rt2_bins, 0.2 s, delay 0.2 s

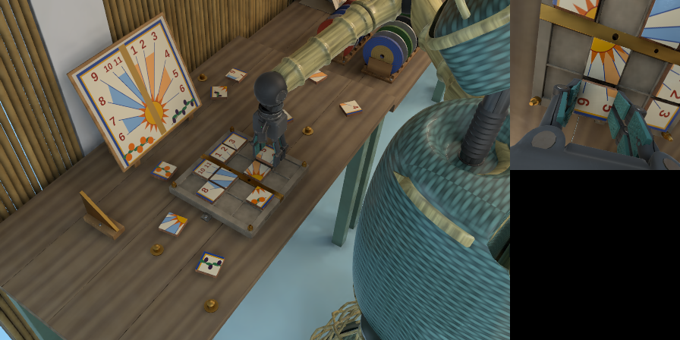R 576 -67 52, 0 0 -100, 98 19 0, 56. Base. Camera -109 682 1095, 47 -48 -74, -71 -71 0

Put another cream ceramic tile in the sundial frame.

0 128 128 123 133 129 126 134 128 128 128
